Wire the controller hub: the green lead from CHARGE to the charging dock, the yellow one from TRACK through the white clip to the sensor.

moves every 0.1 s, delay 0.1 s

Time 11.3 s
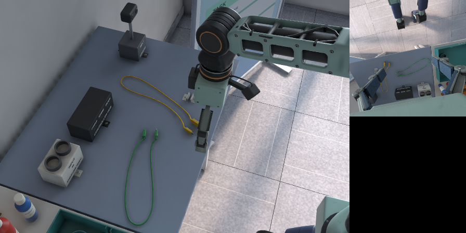C552 R522685388501600499473499404138e595600343

hold
B500499500
B500496500
B501493500
B501489500
B501485500
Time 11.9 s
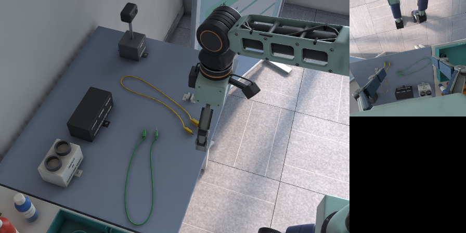C552 R522685389501600499473500404138e595600344

B501481500
B502478500
B502475500
B502472500
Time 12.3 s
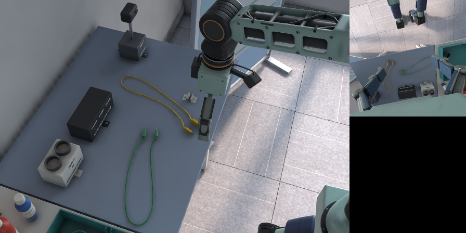C552 R524685397501600499473500404138e597600352

B503470500
B503468500
B503466500
B503464500
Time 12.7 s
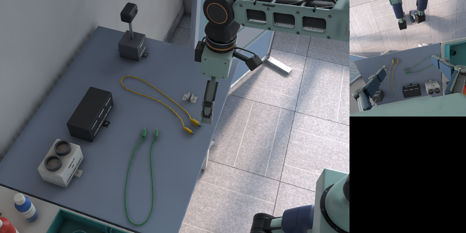C552 R526685410501600499473500404138e600600365

B503463500
B503462500
B503461500
B503461500
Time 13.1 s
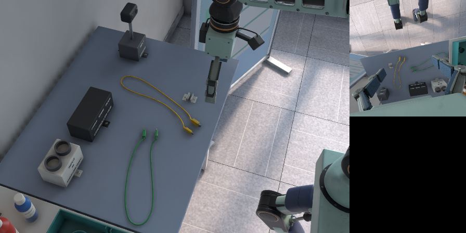C552 R529685424501600499473499404138e603600380

B503461500
B503462500
B503463500
B503464500
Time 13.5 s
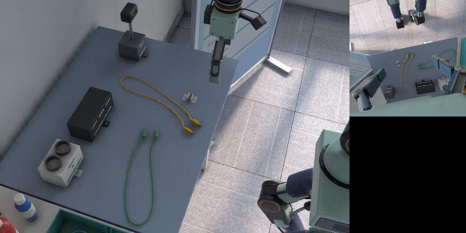C552 R533685442500600499473499404138e606600397

B503466500
B503468500
B503470500
B502472500
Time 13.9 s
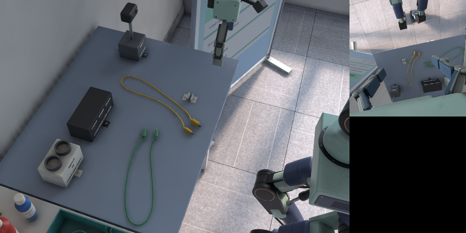C552 R536685457500600499473499404138e609600412

B502475500
B502479500
B502482500
B501485501
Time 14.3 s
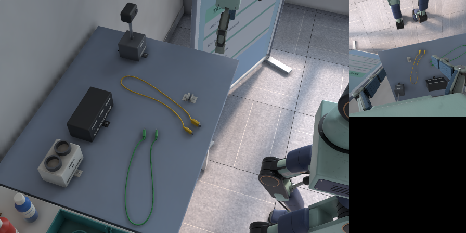C552 R538685468500600499473499404138e611600422

B500489500
B500492500
hold
hold
